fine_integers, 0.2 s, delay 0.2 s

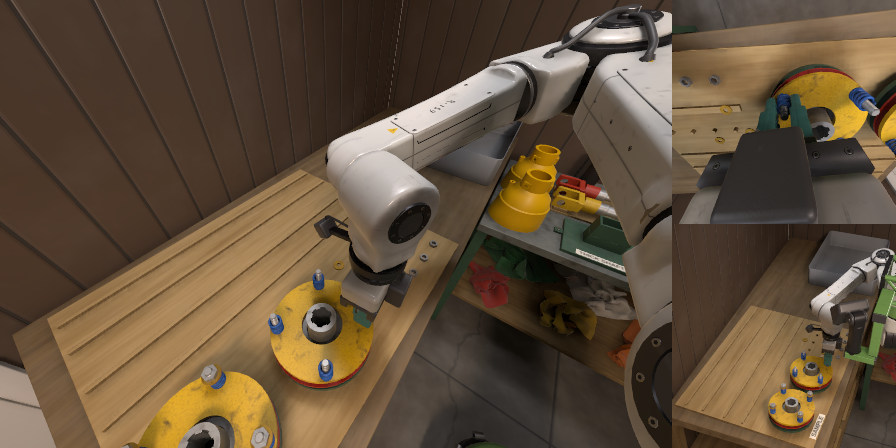R 571 -49 926, 0 0 -100, -12 99 0, 20. Base. Camera 493 130 1303, 44 -56 -70, -79 -62 0
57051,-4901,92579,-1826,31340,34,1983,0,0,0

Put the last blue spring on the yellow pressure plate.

56994,-4829,92599,-1821,31326,29,3483,9,-2,-2
